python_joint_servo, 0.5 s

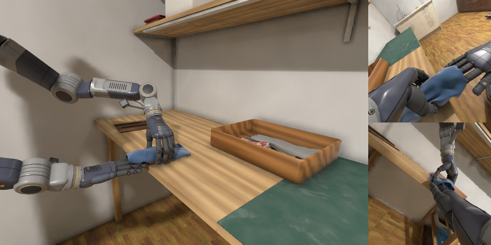R joints 28 -34 -29 93 22 5 -38, 400 -99 700, 51 1 -86, 86 2 51, 30, tips 55 104 74, 27 144 97, 4 153 102, -17 145 98, -40 123 85. L joints -7 57 -48 37 76 -70 -62, 524 -103 776, -14 -2 -99, -1 100 -2, 55, tips 15 -12 124, 21 -82 125, 4 -82 126, -12 -82 122, -28 -84 109. Torso joints 552. Base. Camera 246 -667 1070, 56 79 -27, 82 -58 1
right.servo_j([0.496, -0.586, -0.512, 1.628, 0.381, 0.083, -0.667])
right.gripper.move(0.030)
right.move_thumb(0.055, 0.104, 0.074)
right.move_index(0.027, 0.144, 0.097)
right.move_middle(0.004, 0.153, 0.102)
right.move_ring(-0.017, 0.145, 0.098)
right.move_little(-0.040, 0.123, 0.085)
left.servo_j([-0.130, 0.986, -0.838, 0.637, 1.327, -1.221, -1.083])
left.gripper.move(0.055)
left.move_thumb(0.015, -0.012, 0.124)
left.move_index(0.021, -0.082, 0.125)
left.move_middle(0.004, -0.082, 0.126)
left.move_ring(-0.012, -0.082, 0.122)
left.move_little(-0.028, -0.084, 0.109)
torso.move(0.552)
base.move(0.000, 0.000, 0.000)

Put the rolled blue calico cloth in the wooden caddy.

right.servo_j([0.499, -0.587, -0.515, 1.625, 0.380, 0.087, -0.668])
right.move_thumb(0.056, 0.104, 0.074)
right.move_middle(0.004, 0.154, 0.101)
right.move_little(-0.040, 0.124, 0.085)
left.servo_j([-0.128, 0.984, -0.838, 0.638, 1.327, -1.221, -1.084])
left.gripper.move(0.036)
left.move_thumb(0.016, -0.026, 0.123)
left.move_index(0.021, -0.073, 0.125)
left.move_middle(0.004, -0.076, 0.125)
left.move_ring(-0.012, -0.073, 0.122)
left.move_little(-0.028, -0.075, 0.109)
